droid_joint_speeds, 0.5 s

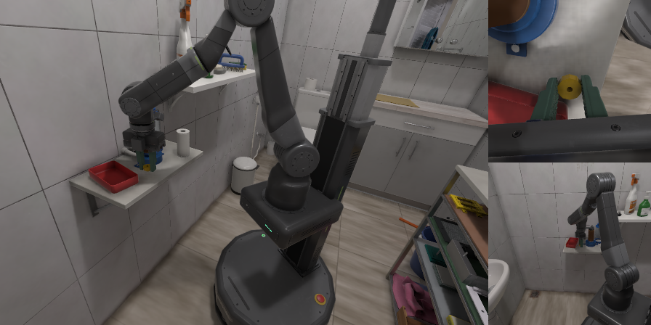R joints 23 34 91 0 55 -71, 464 -244 36, -1 0 -100, -74 67 1, 26. Torso joints 305. Base. Camera 593 442 443, -52 -70 -49, -83 55 11

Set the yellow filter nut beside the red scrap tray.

[0.00, 0.06, 0.03, 0.00, -0.09, 0.00, 0.86, 0.000, 0.000, 0.000, 0.000]
